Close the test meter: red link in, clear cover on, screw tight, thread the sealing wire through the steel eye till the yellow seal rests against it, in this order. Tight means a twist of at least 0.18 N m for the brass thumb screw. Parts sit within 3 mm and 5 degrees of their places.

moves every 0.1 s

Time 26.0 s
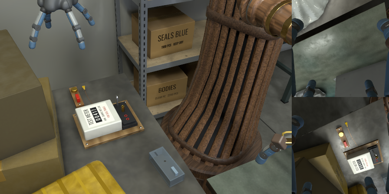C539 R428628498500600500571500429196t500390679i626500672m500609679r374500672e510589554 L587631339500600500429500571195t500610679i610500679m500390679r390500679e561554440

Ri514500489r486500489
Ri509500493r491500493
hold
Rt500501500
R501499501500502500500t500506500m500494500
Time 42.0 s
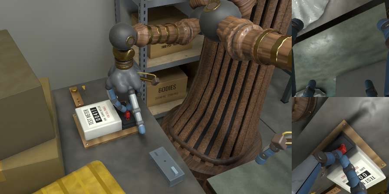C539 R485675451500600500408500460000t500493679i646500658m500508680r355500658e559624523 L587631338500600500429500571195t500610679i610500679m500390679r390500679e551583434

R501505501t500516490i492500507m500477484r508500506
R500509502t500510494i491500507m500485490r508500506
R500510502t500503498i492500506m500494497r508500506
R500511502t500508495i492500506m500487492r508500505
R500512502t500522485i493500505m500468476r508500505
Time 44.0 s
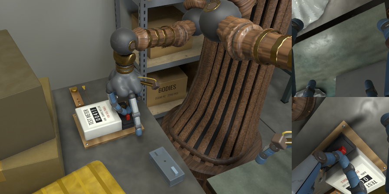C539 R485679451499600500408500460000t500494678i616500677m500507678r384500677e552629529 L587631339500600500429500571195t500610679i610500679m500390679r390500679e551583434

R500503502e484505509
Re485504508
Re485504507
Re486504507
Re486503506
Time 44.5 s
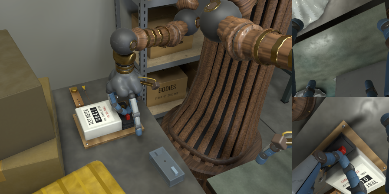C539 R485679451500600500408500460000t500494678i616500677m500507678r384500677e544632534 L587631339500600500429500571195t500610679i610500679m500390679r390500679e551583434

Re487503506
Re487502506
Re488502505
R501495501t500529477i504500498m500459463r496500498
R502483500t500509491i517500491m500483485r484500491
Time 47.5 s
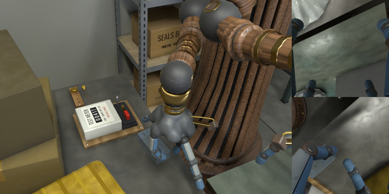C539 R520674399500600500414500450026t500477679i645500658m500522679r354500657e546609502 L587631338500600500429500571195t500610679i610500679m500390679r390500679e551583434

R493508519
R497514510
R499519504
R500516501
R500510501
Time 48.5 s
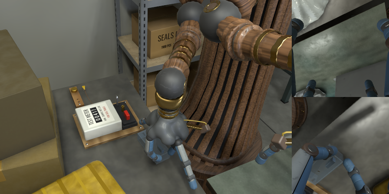C539 R518683404500600500413500450024t500478679i645500658m500521679r354500657e545613506 L587631339500600500429500571195t500610679i610500679m500390679r390500679e551583434

Rt500505500
Rt500506500m500495500
Rt500505500m500495500
Rt500506500m500495500
Rt500506500m500494500
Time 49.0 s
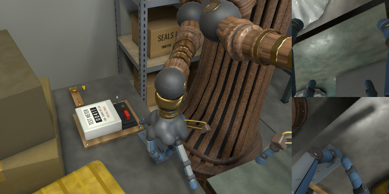C539 R518683404500600500413500450008t500487679i645500658m500514679r354500657e545613506 L587631339500600500429500571195t500610679i610500679m500390679r390500679e551583434

Rt500506500m500494500
Rt500506499m500494499
Rt500502499m500497499r501500501
Rt500506497i498500502m500490495r503500503
Rt500513492i494500505m500481488r507500506
Rt500514492i492500506m500479487r507500506
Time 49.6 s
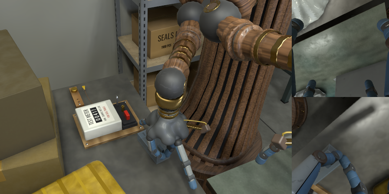C539 R518683404500600500413500450000t500493678i644500660m500508679r356500660e545613506 L587631338500600500429500571195t500610679i610500679m500390679r390500679e551583434

Rt500507496i492500506m500489494r508500506
Rt500502499i492500506m500497498r508500506
Rt500501499i493500505
Rt500497499i499500501m500502498r501500501
Rt500489500i508500494m500509500r493500494
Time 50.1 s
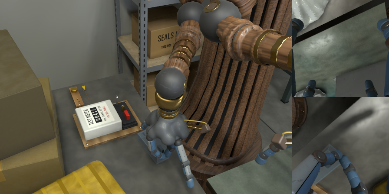C539 R518683404500600500413500450000t500492678i633500667m500509678r366500667e545613506 L587631338500600500429500571195t500610679i610500679m500390679r390500679e551583434

Rt500484501i512500491m500515501r488500491
Rt500487501i511500492
Rr494500495
hold
Rm500501500
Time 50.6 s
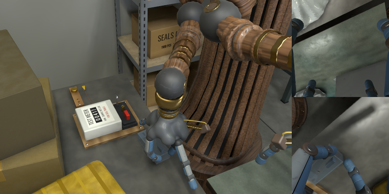C539 R518683404500600500413500450028t500476679i645500659m500524679r354500658e545613506 L587631338500600500429500571195t500610679i610500679m500390679r390500679e551583434

R500498501t500501500m500499500
R500494501
R500488501
R500480502
R500475502
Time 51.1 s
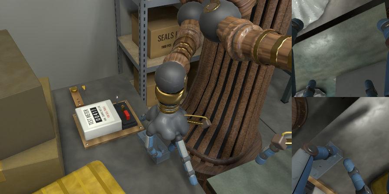C539 R518677404500600500413500450026t500477679i645500659m500523679r354500658e545613506 L587631338500600500429500571195t500610679i610500679m500390679r390500679e551583434

R500479501
R501485501
R501492502
R500497501
hold
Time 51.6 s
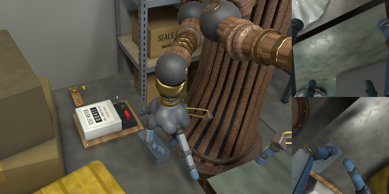C539 R518672404500600500413500450026t500477679i645500659m500523679r354500658e546612505 L587631338500600500429500571195t500610679i610500679m500390679r390500679e551583434

hold
R499499505
R497499510e502503503
R494500516
R493501520500499500500
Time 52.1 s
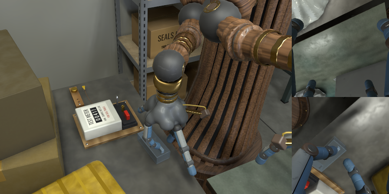C539 R517672409500600500414500450026t500477679i645500659m500523679r354500658e546614508 L587631338500600500429500571195t500610679i610500679m500390679r390500679e551583434

R493501518
R495500512
R498500506
hold
hold
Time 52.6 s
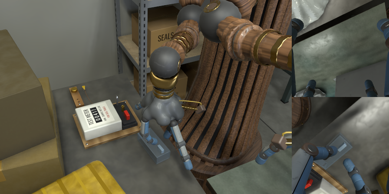C539 R515673412500600500414500449026t500477679i645500659m500523679r354500658e546618512 L587631338500600500429500571195t500610679i610500679m500390679r390500679e551583434

hold
hold
hold
R499499502
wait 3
R500505501
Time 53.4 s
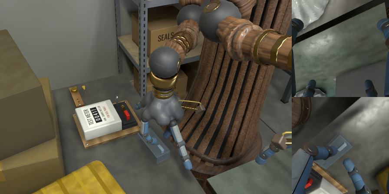C539 R515673413500600500414500449026t500477679i645500659m500523679r354500658e546618512 L587631338500600500429500571195t500610679i610500679m500390679r390500679e551583434

R500512501500499500500
R500518501
R500520501
R500516502
R500510501
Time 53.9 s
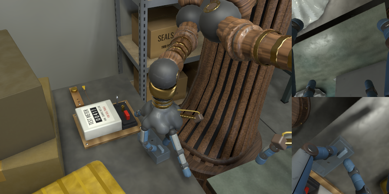C539 R514682412500600501414500448026t500477679i645500659m500523679r354500658e545618512 L587631338500600500429500571195t500610679i610500679m500390679r390500679e551583434

R500504501
hold
Rt500503500m500497500
Rt500505500m500495500
Rt500505500m500495500
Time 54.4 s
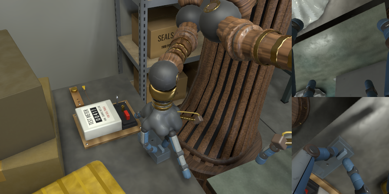C539 R514683412500600500414500448018t500481679i645500659m500519679r354500658e545619512 L587631339500600500429500571195t500610679i610500679m500390679r390500679e551583434

Rt500505500m500495500
Rt500505500m500495500
Rt500505500m500495500
Rt500501500m500495500
Rt500504498m500495497
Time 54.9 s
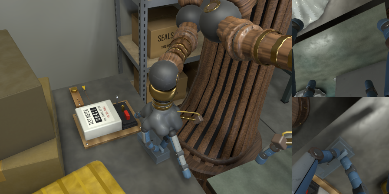C539 R514683412500600500414500448008t500486680i645500659m500513680r354500658e545619512 L587631339500600500429500571195t500610679i610500679m500390679r390500679e551583434

Rt500511493i498500502m500485490r506500505
Rt500519488i494500505m500476483r507500506
Rt500519487i491500507m500473481r508500506
Ri490500507r508500506
Rt500518489i494500505r508500506
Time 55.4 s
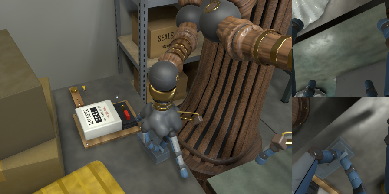C539 R514683412500600500414500448004t500488678i630500670m500512678r364500665e545619512 L587631338500600500429500571195t500610679i610500679m500390679r390500679e551583434

Ri498500501r508500505
Rr508500505
R500498502i499500501r508500505
R500492502i495500503r508500505
R500485502r509500505
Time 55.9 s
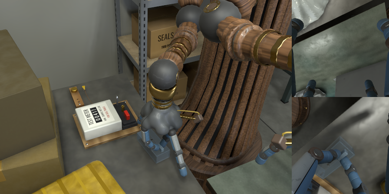C539 R514681412500600500414500448004t500488678i627500672m500512678r376500673e545619513 L587631338500600500429500571195t500610679i610500679m500390679r390500679e551583434

R496476507500501500500i497500501r508500504
R491469514i497500501
R485463521500502500500i496500502r504500502
R480461527500503500500i494500503
R476469533501503500500
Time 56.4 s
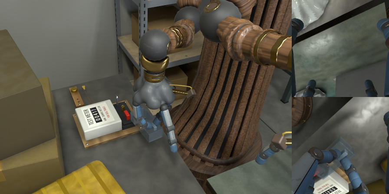C539 R507663422500600499413499451004t500488678i620500675m500512678r384500677e544621516 L587631339500600500429500571195t500610679i610500679m500390679r390500679e551583434

R474479536501503500500
R474489534501503500500i497500501e499506510
R476496531501503500500e512501503
R478500531501503500500i497500501e519499500
R477501534501503500500e518499500
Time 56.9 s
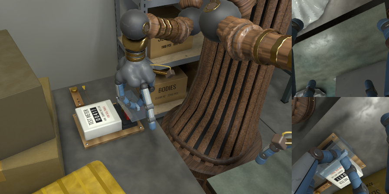C539 R494660439500600498410500456004t500488678i616500677m500512678r384500677e547625522 L587631338500600500429500571195t500610679i610500679m500390679r390500679e551583434

R476500535501503501500e514499499
R480500527501503501500e508499498
R488501518e503498497
R494500509
hold
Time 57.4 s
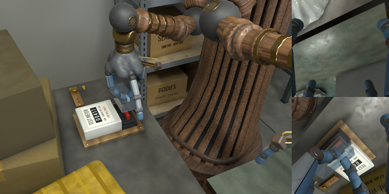C539 R486660449500600499409499459004t500488678i616500677m500512678r384500677e552626523 L587631339500600500429500571195t500610679i610500679m500390679r390500679e551583434

hold
R500500502501501500500
R500500502
hold
hold
R501503501
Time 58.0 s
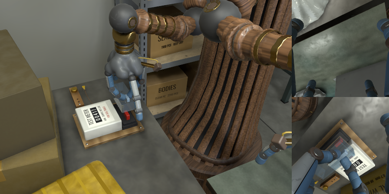C539 R486660449500600500409500460004t500488678i616500677m500512678r384500677e552625523 L587631339500600500429500571195t500610679i610500679m500390679r390500679e551583434

R502508501501500500500
R501512501
R500515501
R500517502
R500517502
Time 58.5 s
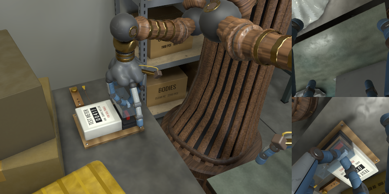C539 R487667449500600501409500460004t500488678i616500677m500512678r384500677e551627525 L587631338500600500429500571195t500610679i610500679m500390679r390500679e551583434

R500516501
R500515501
R500512502
R500509502
R500507501
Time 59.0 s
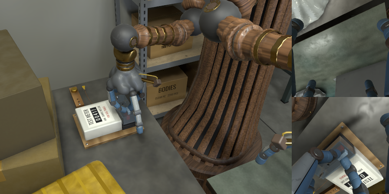C539 R486675449500600501409500460004t500488678i616500677m500512678r384500677e551628528 L587631338500600500429500571195t500610679i610500679m500390679r390500679e551583434

R501506501
R500503501
R500500501
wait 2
Rt500509495m499486492
Rt500501500m500499500
Rt500499500m500501500
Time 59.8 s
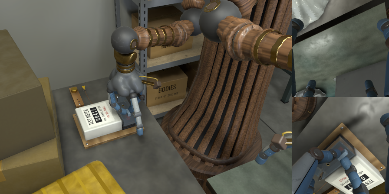C539 R487677449500600501409500460006t500487679i616500677m500513679r384500677e551629528 L587631339500600500429500571195t500610679i610500679m500390679r390500679e551583434

Rt500498500m500501500
Rt500498499m500502499
Rt500497499m500503499
Rt500493500i513500494m500507500r487500493
Rt500492501i520500489m500507501r481500490
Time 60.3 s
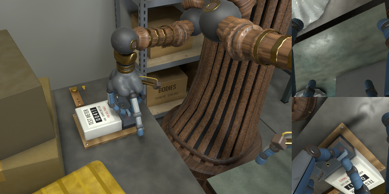C539 R487677449500600501409500460016t500482677i622500674m500517678r378500674e551629528 L587631338500600500429500571195t500610679i610500679m500390679r390500679e551583434

Rt500493501i519500488m500505501r481500489
Rt500495501i515500490m500503501r485500490
Ri513500490m500501501r488500490
Rt500505498i506500495m500493497r492500493
Rt500512495i499500501m500484492r498500498
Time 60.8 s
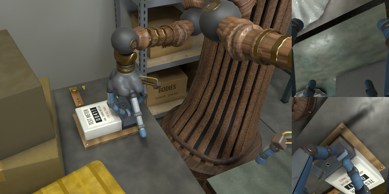C539 R487677449500600501409500460017t500480677i641500662m500517677r359500662e551629528 L587631338500600500429500571195t500610679i610500679m500390679r390500679e551583434

Rt500518491i495500504m500476485r504500503
Rt500512494i494500505m500484490r506500505
R500498501t500493505i506500495m500512506r495500496
R500492501t500491506i508500493m500515507r492500493
R500486502t500487505i507500494m500518507r494500495
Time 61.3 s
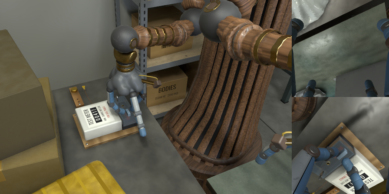C539 R487675449500600501409500460022t500479680i642500661m500521679r361500663e551628528 L587631338500600500429500571195t500610679i610500679m500390679r390500679e551583434

R496483505500498500500t500489501i504500496m500514502r495500496
R491484509500497500500t500492499i504500496m500508499r491500492
R480488516500494500500i504500496r492500493e493499497
R471493524500491500500i505500496m500501499r495500496e488501500
R462496530500489500500
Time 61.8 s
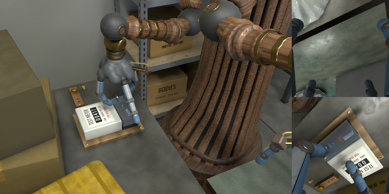C539 R476669457499600501414500449042t500469679i645500659m500531679r354500658e548629528 L587631338500600500429500571195t500610679i610500679m500390679r390500679e551583434

R458497534500488500500i503500497
R457499536500487500500
R457500535499487500500
R456500535499487500500
R456502535500487500500e477498500
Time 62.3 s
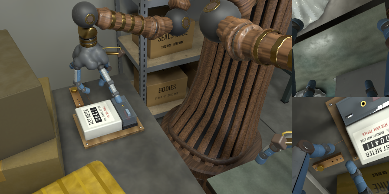C539 R452669475500600500429500429042t500469679i646500657m500531679r354500657e535631532 L587631339500600500429500571195t500610679i610500679m500390679r390500679e551583434

R457506535500487500500e478497500
R458509533500487501500e478498502
R462512531500488501500e479498503
R467514527500490501500
R477512519500494501500
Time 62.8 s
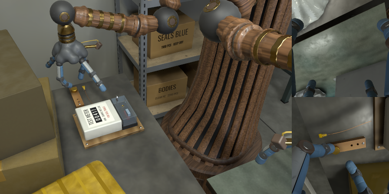C539 R432674490501600500446500416042t500469679i646500657m500531679r354500657e524630533 L587631339500600500429500571195t500610679i610500679m500390679r390500679e552583434

R487507512500496501500
R494503505
hold
hold
R501499501
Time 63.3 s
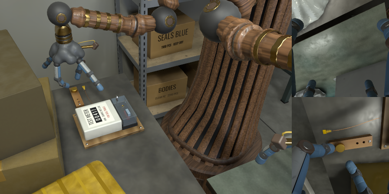C539 R429676493500600500449500414042t500469679i646500657m500531679r354500657e522630534 L587631339500600500429500571195t500610679i610500679m500390679r390500679e552583434

hold
hold
R501506501
R501513501
R501519502
R501522502
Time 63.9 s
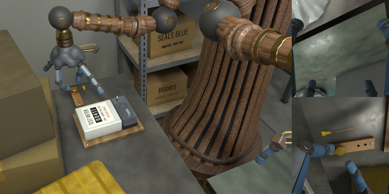C539 R429682493500600500449500414042t500469679i646500657m500531679r354500657e522631536 L587631339500600500429500571195t500610679i610500679m500390679r390500679e552583434

R500519501
R501512501
hold
R501501501
hold
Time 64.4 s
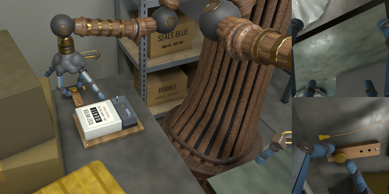C539 R429688493500600500448500414042t500469679i646500657m500531679r354500657e523631538 L587631339500600500429500571195t500610679i610500679m500390679r390500679e552583434

Rt500504500m500498500
R500499501t500506500m500495500
Rt500506500
Rt500506500m500495500
Rt500506500m500495500
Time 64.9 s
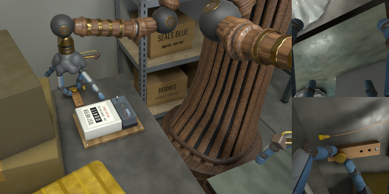C539 R429688493500600500449500414029t500477679i646500657m500526679r354500657e523631537 L587631339500600500429500571195t500610679i610500679m500390679r390500679e552583434

Rt500506500m500495500
Rt500503498m500496498r501500501
Rt500508495i495500504m500489494r505500504
Rt500513492i493500506m500481489r507500506
Rt500515491i492500506m501479488r508500506
R500499501500500500500i492500506r508500506
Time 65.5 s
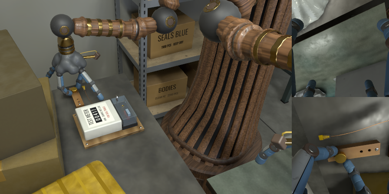C539 R429688493500600500448500414027t500478679i640500662m498524679r360500662e523631537 L587631339500600500429500571195t500610679i610500679m500390679r390500679e552583434

Ri492500506r508500506
Rt500515492i492500505r508500505
Ri492500505r508500505
Ri492500505r508500505
R500498501i492500505r508500505
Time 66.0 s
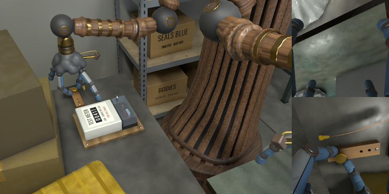C539 R429688493500600500448500415027t500478679i628500670m498524679r372500671e523631537 L587631339500600500429500571195t500610679i610500679m500390679r390500679e552583434

R500493501i492500505r509500505
R501486501i491500504r508500504
R504476499500498500500i492500504r506500503
R509471496500497500500t500510495m500486493r505500502
R517466490500495500500t500509495m500488494e504496490
